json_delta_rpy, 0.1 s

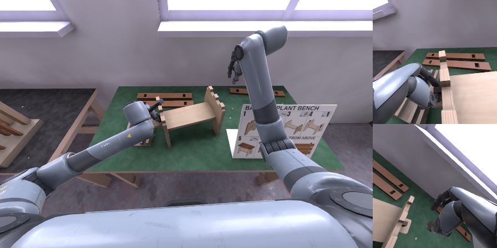R 628 -251 1100, 1 0 -100, 100 0 1, 16, tips 16 24 124, 25 69 125, 6 44 75, -13 40 67. L 541 130 934, 14 -35 -93, -82 -56 8, 2, tips 16 -34 123, 25 -59 125, 6 -45 64, -14 -43 57. Base. Camera 123 -4 1443, 59 -3 -81, -6 -100 0

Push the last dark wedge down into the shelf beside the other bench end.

{"left": {"position": {"x": -0.2, "y": 0.0, "z": -0.3}, "grip": 0.03}}
